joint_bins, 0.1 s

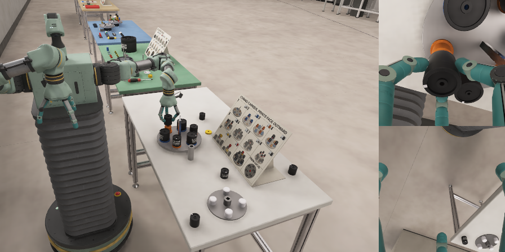R joints 109 15 -75 105 -113 129 139, 383 -9 321, 0 0 -100, 0 100 0, 142, tips 0 -82 147, 71 41 147, -71 41 147. L joints 95 122 -95 138 -129 111 32, 150 496 107, -1 0 -100, 62 78 -1, 40, tips 0 28 146, 24 -14 146, -24 -14 146. Torso joints 384. Base. Camera 1415 72 866, -78 34 -52, 37 93 5

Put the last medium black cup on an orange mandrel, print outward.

128 128 128 128 128 128 128 255 128 128 128 128 128 128 128 128 128 129 129 125 128 127 126 129 45 128 128 128 128 128 128 128 128 128 128 128 128 128
